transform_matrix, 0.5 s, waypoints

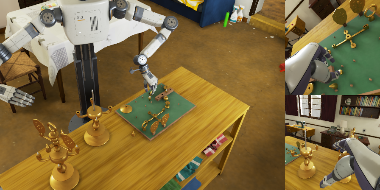R 550 -425 1179, 2 69 -72, 79 44 44, 96, tips 15 -12 123, 21 106 124, 4 106 125, -13 107 122, -28 104 102. L 441 299 923, 0 -1 -100, -89 -46 0, 16, tips 15 -25 125, 15 -69 126, 6 -43 74, -10 -40 66, -22 -39 59. Base. Camera 1720 -324 2156, -68 31 -66, 38 93 4
right matrix: -0.618 0.786 0.019 0.550 0.577 0.437 0.690 -0.425 0.534 0.437 -0.724 1.179; gripper: 0.096; thumb: 0.015 -0.012 0.123; index: 0.021 0.106 0.124; middle: 0.004 0.106 0.125; ring: -0.013 0.107 0.122; little: -0.028 0.104 0.102
left matrix: 0.465 -0.885 0.003 0.441 -0.885 -0.465 -0.008 0.299 0.008 0.000 -1.000 0.923; gripper: 0.016; thumb: 0.015 -0.025 0.125; index: 0.015 -0.069 0.126; middle: 0.006 -0.043 0.074; ring: -0.010 -0.040 0.066; little: -0.022 -0.039 0.059
base: 0.000 0.000 0.000

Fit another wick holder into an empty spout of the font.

right matrix: -0.618 0.786 0.018 0.550 0.577 0.438 0.689 -0.425 0.534 0.436 -0.724 1.178
left matrix: 0.488 -0.873 0.004 0.434 -0.873 -0.488 -0.007 0.310 0.008 0.000 -1.000 0.860; gripper: 0.015; thumb: 0.015 -0.024 0.125; index: 0.015 -0.070 0.126; middle: 0.006 -0.043 0.073; ring: -0.010 -0.040 0.065; little: -0.021 -0.039 0.060
